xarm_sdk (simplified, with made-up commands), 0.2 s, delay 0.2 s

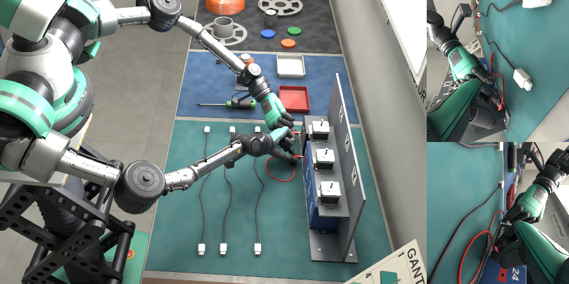R 662 103 889, 78 -3 -62, 4 100 0, 0, tips 16 37 124, 16 57 126, 6 45 63, -10 43 57, -22 42 51. L 663 208 888, 79 -4 -61, 5 100 0, 0, tips 15 -35 124, 19 -55 126, 6 -45 63, -10 -42 57, -22 -41 52. Base. Camera 499 -865 1840, -6 73 -68, 100 7 0
right.set_servo_cartesian([662.4, 102.9, 888.8, -179.9, 51.4, 177.8])
right.set_gripper_position(0)
right.move_thumb(16.1, 37.2, 124.3)
right.move_index(16.0, 57.1, 125.6)
right.move_middle(6.4, 44.9, 63.3)
right.move_ring(-10.4, 42.8, 56.6)
right.move_little(-21.7, 41.8, 51.5)
left.set_servo_cartesian([662.9, 208.3, 888.2, 179.9, 52.6, 176.8])
left.set_gripper_position(0)
left.move_thumb(15.5, -35.3, 124.0)
left.move_index(18.6, -55.0, 126.1)
left.move_middle(6.2, -45.3, 63.2)
left.move_ring(-9.9, -42.5, 56.6)
left.move_little(-22.0, -41.4, 51.5)
base.move(0.0, 0.0, 0.0)

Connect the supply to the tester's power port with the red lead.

right.set_servo_cartesian([650.7, 70.5, 912.9, -179.5, 44.5, 179.2])
right.set_gripper_position(2)
right.move_thumb(18.2, 50.5, 120.4)
right.move_index(18.4, 43.3, 120.7)
right.move_middle(6.4, 45.5, 63.0)
right.move_ring(-10.6, 42.8, 56.7)
right.move_little(-21.6, 41.7, 50.8)
left.set_servo_cartesian([650.6, 169.3, 912.7, 180.1, 46.3, 176.3])
left.move_thumb(17.3, -43.7, 121.1)
left.move_index(17.2, -46.3, 122.9)
left.move_middle(6.3, -45.0, 62.4)
left.move_ring(-9.9, -43.4, 55.7)
left.move_little(-21.9, -42.1, 50.9)
base.move(0.0, 0.1, 0.0)
